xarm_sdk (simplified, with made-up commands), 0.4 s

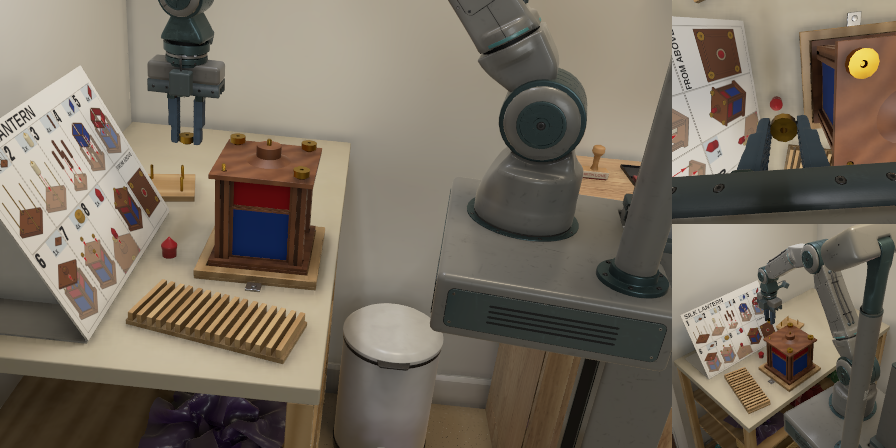R 599 -21 201, 1 0 -100, -99 -13 -1, 25. Base. Camera 171 1045 619, 14 -89 -44, -98 -20 8
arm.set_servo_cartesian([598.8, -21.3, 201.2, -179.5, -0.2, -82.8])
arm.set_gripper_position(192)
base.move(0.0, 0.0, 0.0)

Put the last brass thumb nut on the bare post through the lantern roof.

arm.set_servo_cartesian([587.0, -12.7, 224.3, -179.7, 0.0, -47.1])
arm.set_gripper_position(115)
base.move(0.1, 0.0, 0.0)
